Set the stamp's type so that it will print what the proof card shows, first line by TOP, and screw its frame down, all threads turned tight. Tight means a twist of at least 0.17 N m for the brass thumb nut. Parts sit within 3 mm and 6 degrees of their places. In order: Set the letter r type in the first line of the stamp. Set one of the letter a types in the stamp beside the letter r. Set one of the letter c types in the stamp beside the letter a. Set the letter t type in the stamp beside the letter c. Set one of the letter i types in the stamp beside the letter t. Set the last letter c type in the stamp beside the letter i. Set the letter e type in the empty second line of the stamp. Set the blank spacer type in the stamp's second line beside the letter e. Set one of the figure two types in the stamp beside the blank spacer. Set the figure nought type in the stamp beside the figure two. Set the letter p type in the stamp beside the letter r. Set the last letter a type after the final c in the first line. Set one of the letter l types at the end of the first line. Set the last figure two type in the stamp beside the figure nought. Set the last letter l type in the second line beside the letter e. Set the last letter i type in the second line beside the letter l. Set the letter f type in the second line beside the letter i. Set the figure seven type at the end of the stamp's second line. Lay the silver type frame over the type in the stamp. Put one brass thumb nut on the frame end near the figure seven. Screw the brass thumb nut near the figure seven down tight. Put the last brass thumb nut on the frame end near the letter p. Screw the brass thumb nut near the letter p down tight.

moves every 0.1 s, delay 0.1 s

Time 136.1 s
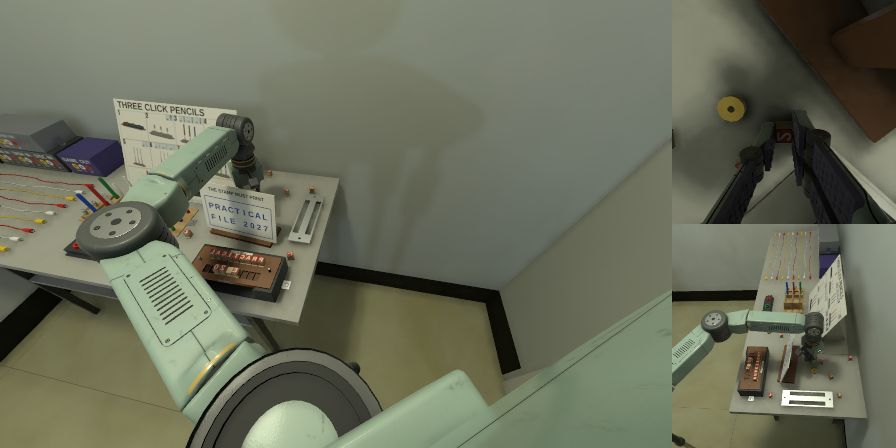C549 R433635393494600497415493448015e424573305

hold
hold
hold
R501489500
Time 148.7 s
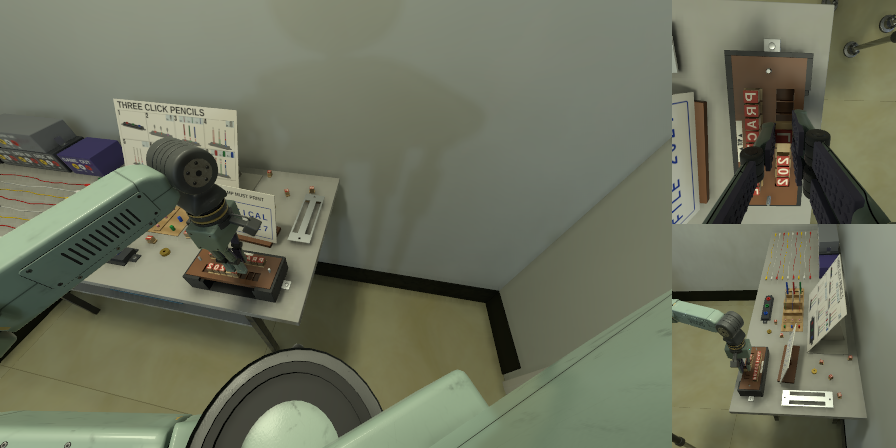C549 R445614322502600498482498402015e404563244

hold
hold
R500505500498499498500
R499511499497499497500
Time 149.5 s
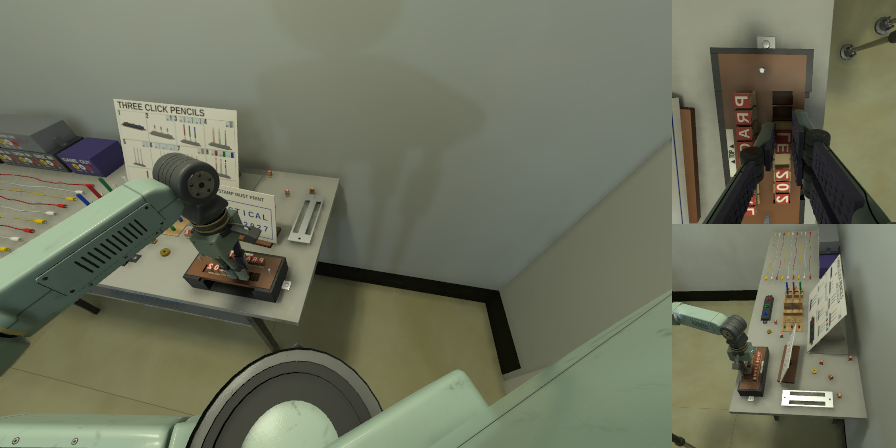C549 R445620322505600495482496402015e403566244

R499502502
R498501502
R498501502
R498501501
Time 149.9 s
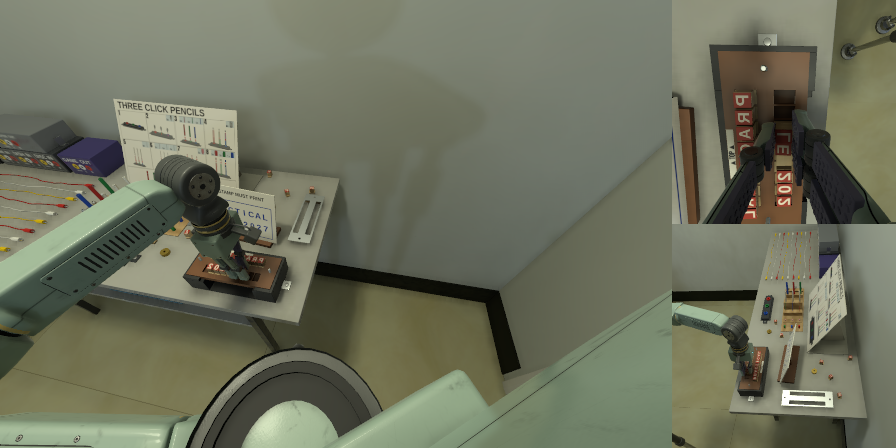C549 R445621323505600495482496402015e403567245

R499501500501500501500
R500502499502500502500
R501503499503500503500
R501503498504499504500
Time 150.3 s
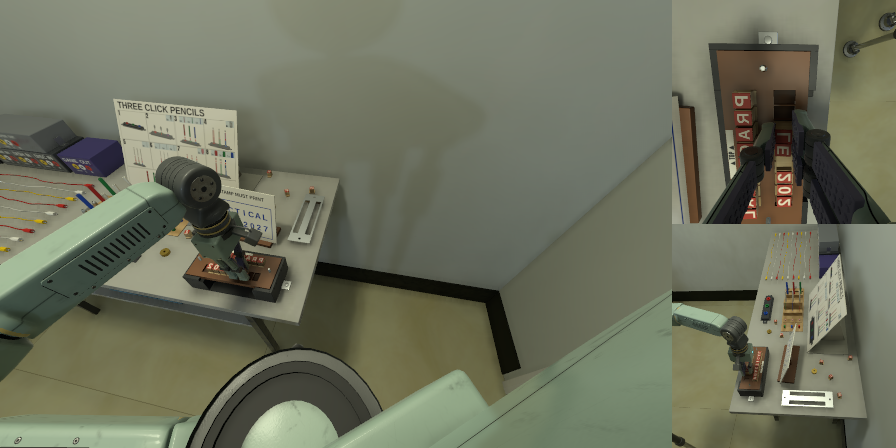C549 R445622323503600497482497402015e403567244

hold
R501500499
hold
hold
R500500500500501500510
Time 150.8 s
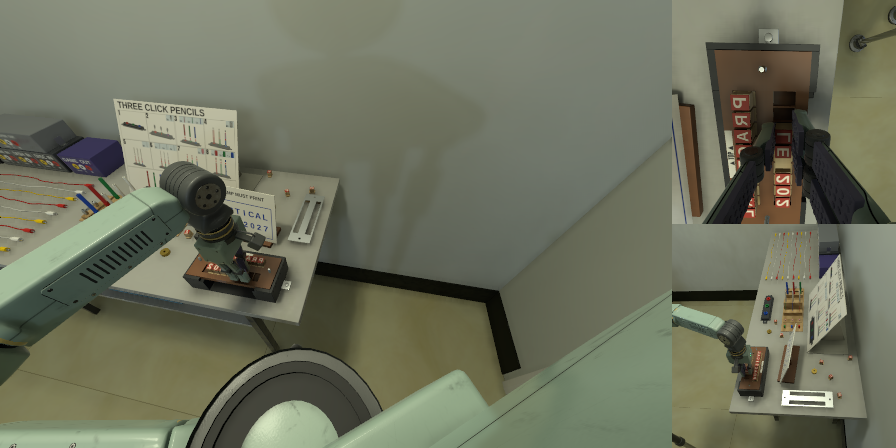C549 R445622322500600500483500401015e403567242

R500500500500501500509
R500500500500500500500
hold
R500498500
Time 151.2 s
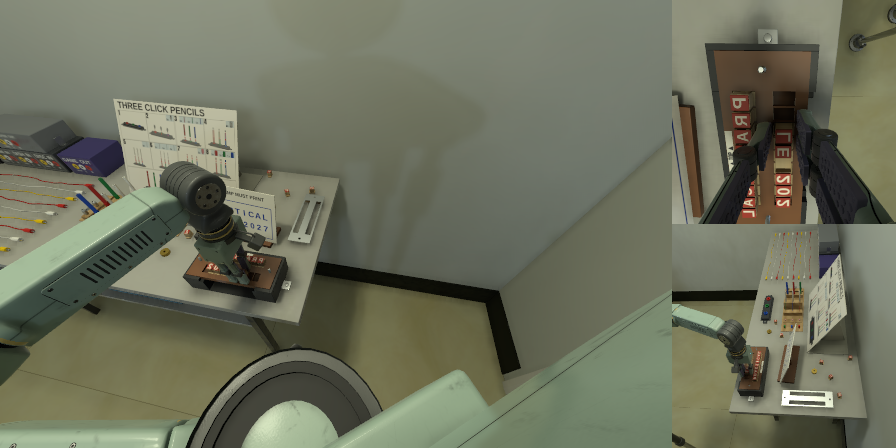C549 R445622322500600500482500402024e403567242

R500489500
R499478501500499500506
R495468502500497500500
R488464505500493500500
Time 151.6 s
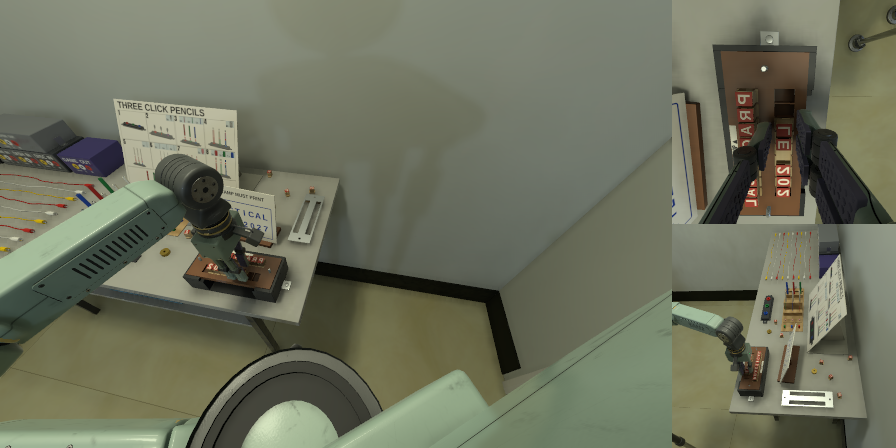C549 R445618322500600500483500401025e404564242

R470478513500483501500
R453498522500472501500
R444512525500467501500
R442516526501466502500
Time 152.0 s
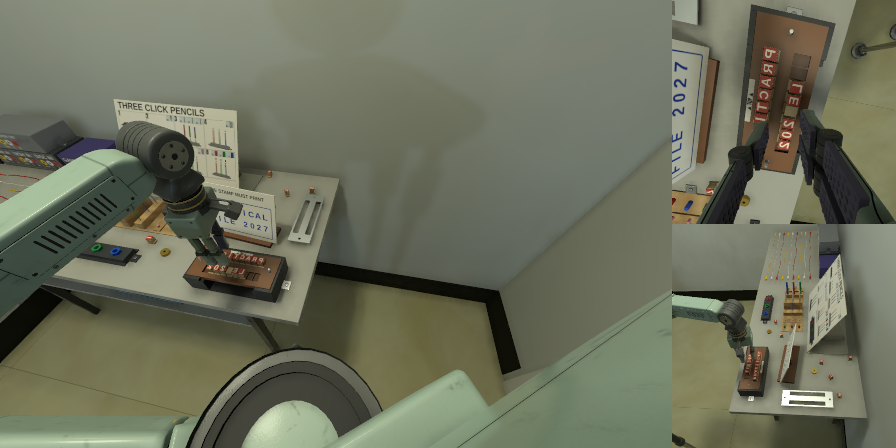C549 R433609328499600500506500400030e404559243

R443517525501466502500
R442518525502466502500
R442518525502467502500
R443518525502467503500
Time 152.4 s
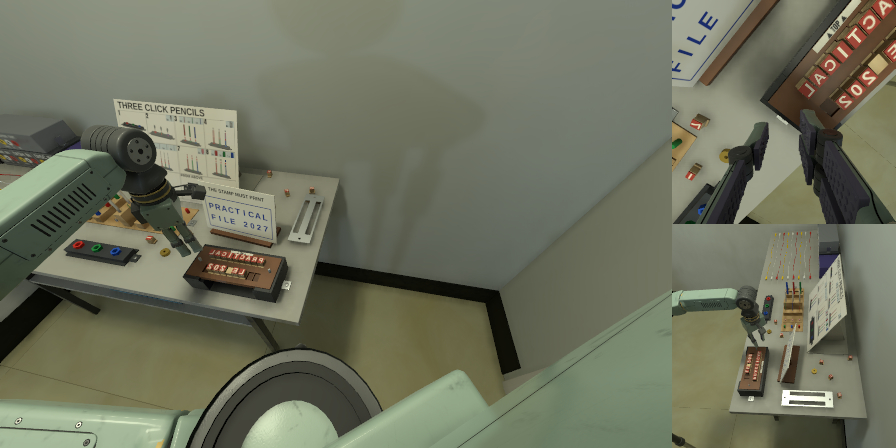C549 R409615339498600500554501416030e404560249

R443518525502466503500
R443518525502467503500
R444518525502467502500
R448517523503469502500
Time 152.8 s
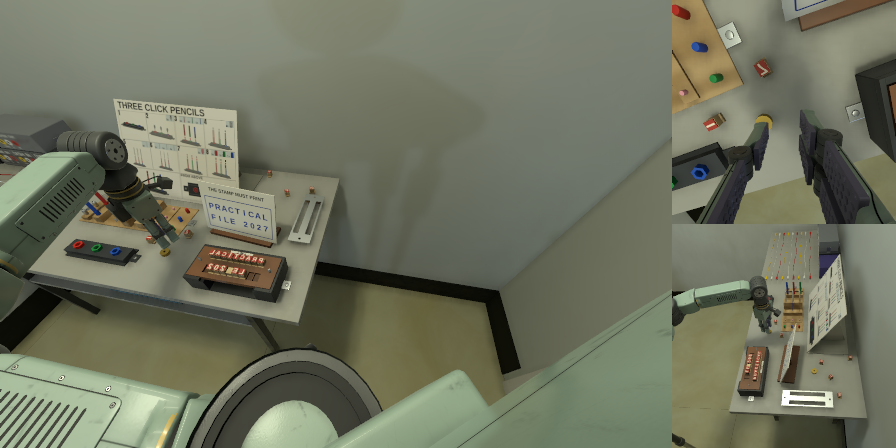C549 R385622349496600500587504451030e404564260

R458514518502475503500
R471509512501483503500
R485505507501491502500
hold
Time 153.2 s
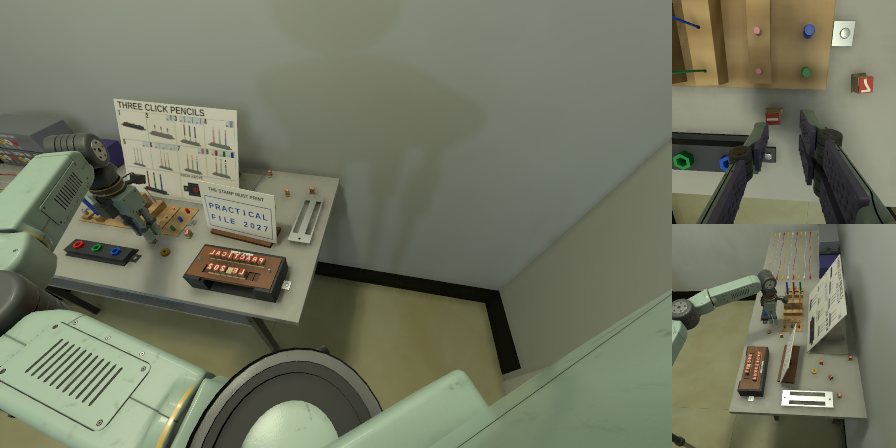C549 R367628357494600500599506485030e407568274

R499501500
hold
R499502500
R499507501
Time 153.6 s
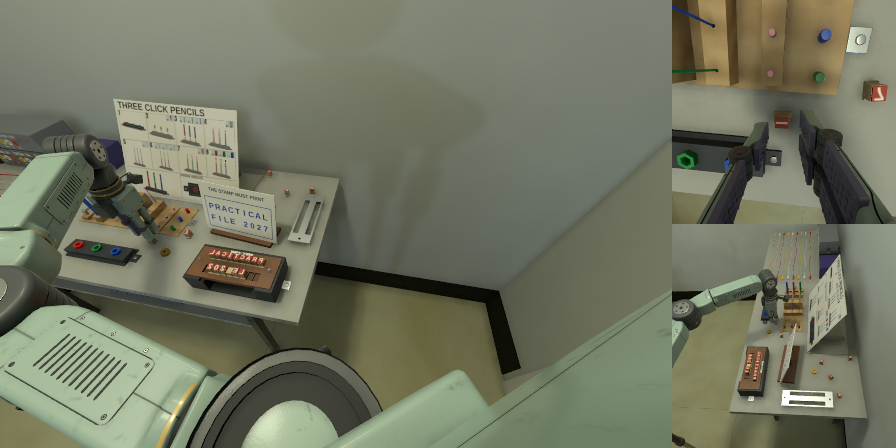C549 R366628357493600501599507488030e407568275

R498514501
R498516502500501500500
R498515501
R499509501
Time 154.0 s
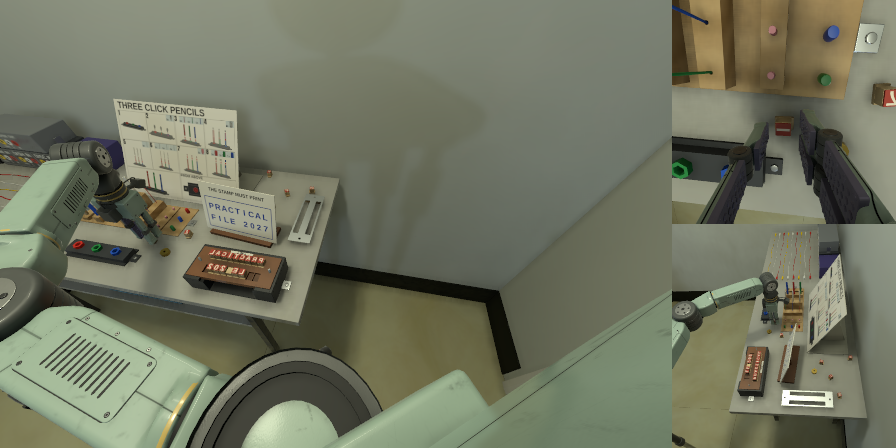C549 R365633358493600501599507487030e407571275

hold
hold
R500500500501500500470
R500500500
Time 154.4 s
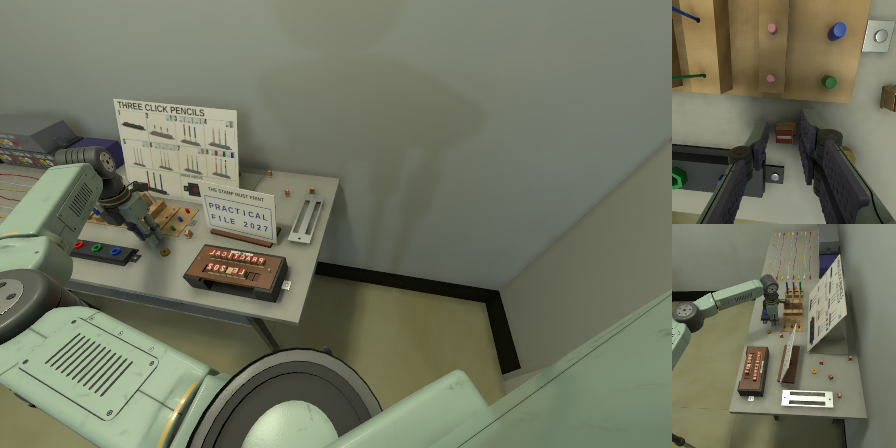C549 R365635358493600501599507487030e407572276

R500500500500500500500
hold
hold
hold
